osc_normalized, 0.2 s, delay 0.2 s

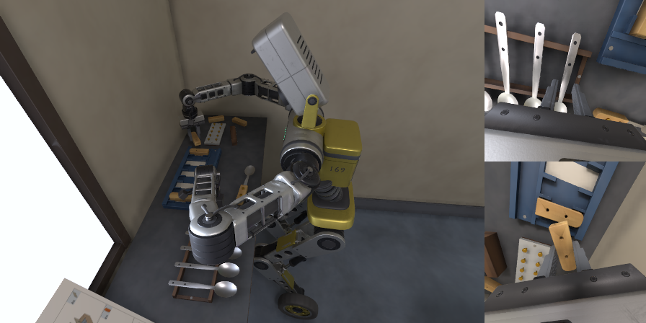R 558 -186 81, 0 0 -100, 78 62 0, 29. L 326 221 49, 0 0 -100, 12 -99 0, 28. Base. Camera 68 722 792, 20 -72 -66, -97 -24 -3

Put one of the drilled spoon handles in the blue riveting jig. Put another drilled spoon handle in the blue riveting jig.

[-0.074, 0.200, -0.006, 0.010, 0.004, 0.442, 1.00, 0.000, 0.000, 0.000, 0.000, 0.000, 0.000, 0.50, 0.000, 0.000, 0.000]
